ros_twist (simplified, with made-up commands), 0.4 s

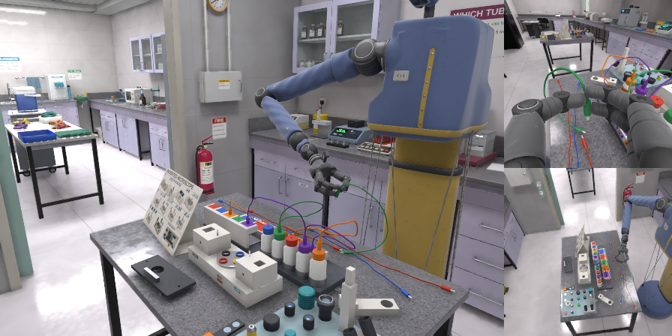R 530 -106 247, 44 81 -37, 87 -49 -3, 2, tips 0 -15 158, 15 4 160, -15 14 161. Base. Camera 1669 499 690, -71 -65 -27, -68 74 -1

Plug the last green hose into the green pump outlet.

twist: {linear: {x: 0.106, y: -0.196, z: -0.049}, angular: {x: 0.22, y: -0.14, z: -0.66}}
gripper: {position: 0.000}
thumb: {thumb_x: 0.000, thumb_y: 0.000, thumb_z: 0.000}
index: {index_x: 0.000, index_y: 0.000, index_z: 0.000}
middle: {middle_x: 0.000, middle_y: 0.000, middle_z: 0.000}
cmd_vel: {linear: {x: 0.000, y: 0.000}, angular: {z: 0.000}}
